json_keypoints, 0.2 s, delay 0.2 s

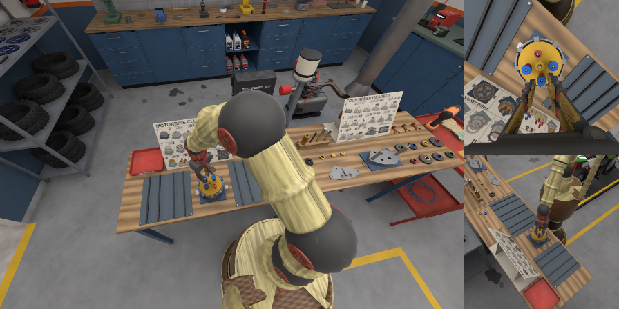R 465 241 128, 0 0 -100, -63 78 0, 27. Base. Camera 46 181 925, 55 -11 -83, -20 -98 0
{"arm": {"points": [464.7, 240.7, 248.4, 480.2, 223.0, 128.3, 450.4, 259.6, 128.4]}, "base": [0.0, 0.0, 0.000]}

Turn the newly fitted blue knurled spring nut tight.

{"arm": {"points": [465.6, 240.7, 248.3, 489.4, 242.1, 128.4, 442.2, 240.5, 128.3]}}
